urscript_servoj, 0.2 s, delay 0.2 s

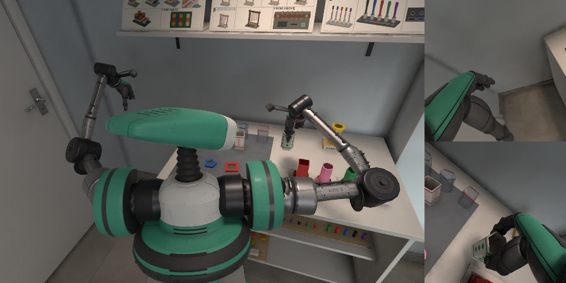R joints 115 96 -71 126 78 -86 46, 470 -390 194, 0 0 -100, 95 -30 0, 40, tips 15 19 124, 24 74 125, 6 74 125, -10 43 56, -22 42 50. L joints 106 43 -42 73 58 -98 15, 669 328 287, 0 0 -100, -100 0 0, 96, tips 15 12 123, 21 -106 124, 4 -106 125, -13 -107 122, -28 -104 102. Torso joints 114. Base. Camera -359 -80 784, 81 2 -59, -2 -100 -5
servoj([2.0039, 1.6687, -1.2341, 2.1965, 1.3567, -1.4993, 0.8033]) # right
rq_move(149) # right
set_thumb([0.015, 0.019, 0.124]) # right
set_index([0.024, 0.074, 0.125]) # right
set_middle([0.006, 0.074, 0.125]) # right
set_ring([-0.010, 0.043, 0.056]) # right
set_little([-0.022, 0.042, 0.050]) # right
servoj([1.8417, 0.7517, -0.7308, 1.2708, 1.0120, -1.7088, 0.2691]) # left
rq_move(0) # left
set_thumb([0.015, 0.012, 0.123]) # left
set_index([0.021, -0.106, 0.124]) # left
set_middle([0.004, -0.106, 0.125]) # left
set_ring([-0.013, -0.107, 0.122]) # left
set_little([-0.028, -0.104, 0.102]) # left
set_torso([0.114])
set_base([0.000, 0.000, 0.0000])

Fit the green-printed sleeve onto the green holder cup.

servoj([2.1239, 1.8486, -1.3136, 2.1764, 1.4148, -1.4862, 0.6069]) # right
rq_move(188) # right
set_thumb([0.016, 0.040, 0.119]) # right
set_index([0.023, 0.063, 0.123]) # right
set_middle([0.006, 0.063, 0.122]) # right
set_little([-0.021, 0.042, 0.050]) # right
servoj([1.8406, 0.7519, -0.7313, 1.2714, 1.0114, -1.7080, 0.2693]) # left
set_base([0.000, 0.000, -0.0002])
